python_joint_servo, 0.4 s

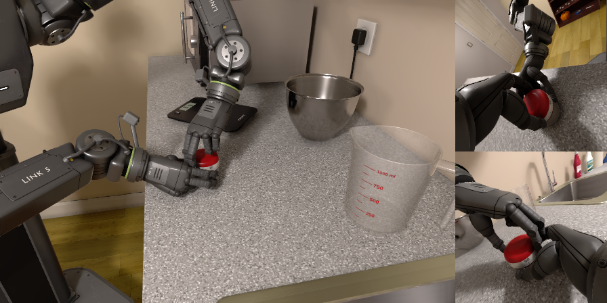R joints 56 5 -91 96 -7 -54 147, 464 230 937, 13 88 -45, 99 -16 -2, 55, tips 13 5 105, 20 73 106, 5 72 105, -9 36 47, -19 35 42. L joints -47 143 10 102 4 40 70, 465 237 965, 0 0 -100, -3 100 0, 55, tips 12 -5 105, 20 -73 105, 5 -72 106, -8 -36 47, -18 -35 43. Torso joints 740. Camera 801 -186 1299, -47 72 -51, 84 55 0
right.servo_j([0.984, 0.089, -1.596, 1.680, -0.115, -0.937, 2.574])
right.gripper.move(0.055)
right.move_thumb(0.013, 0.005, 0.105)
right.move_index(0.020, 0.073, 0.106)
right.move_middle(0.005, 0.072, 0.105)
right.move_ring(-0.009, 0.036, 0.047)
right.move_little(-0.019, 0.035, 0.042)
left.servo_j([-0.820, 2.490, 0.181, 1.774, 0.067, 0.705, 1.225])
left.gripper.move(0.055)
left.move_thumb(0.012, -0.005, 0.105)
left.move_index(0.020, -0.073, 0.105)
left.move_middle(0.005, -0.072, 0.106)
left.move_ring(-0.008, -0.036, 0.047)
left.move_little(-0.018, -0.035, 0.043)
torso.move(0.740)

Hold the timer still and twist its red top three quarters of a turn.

right.servo_j([0.986, 0.090, -1.596, 1.678, -0.111, -0.929, 2.573])
right.gripper.move(0.040)
right.move_thumb(0.015, 0.043, 0.096)
right.move_index(0.018, 0.054, 0.104)
right.move_middle(0.005, 0.054, 0.101)
right.move_little(-0.018, 0.035, 0.042)
left.servo_j([-0.821, 2.486, 0.183, 1.774, 0.067, 0.705, 1.222])
left.gripper.move(0.067)
left.move_thumb(0.013, 0.003, 0.104)
left.move_index(0.020, -0.079, 0.105)
left.move_middle(0.004, -0.079, 0.106)
left.move_ring(-0.008, -0.035, 0.049)
left.move_little(-0.018, -0.034, 0.044)
